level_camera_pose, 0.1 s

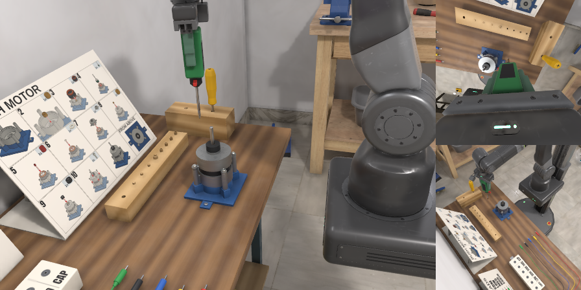R -80 290 862, 0 100 -1, 3 1 100, 42. Camera 579, -4 52 85, 100 7 0
R480573465500600499503501600042

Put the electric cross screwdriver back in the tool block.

R474573477500600500512500599032
